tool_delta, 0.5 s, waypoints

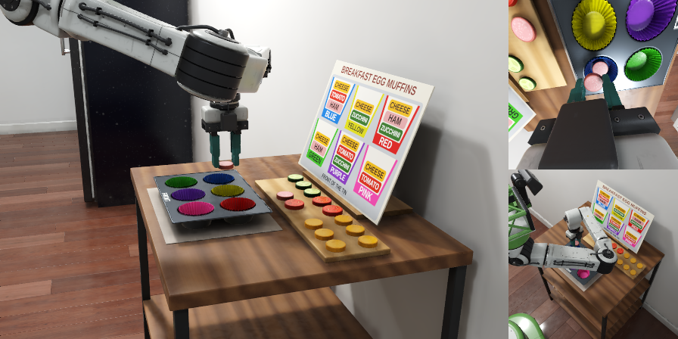R -64 366 1206, 0 100 0, -96 0 -29, 35. Base. Camera 442, 0 31 95, 100 0 0

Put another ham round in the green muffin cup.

R501595514499500500499 B500500500
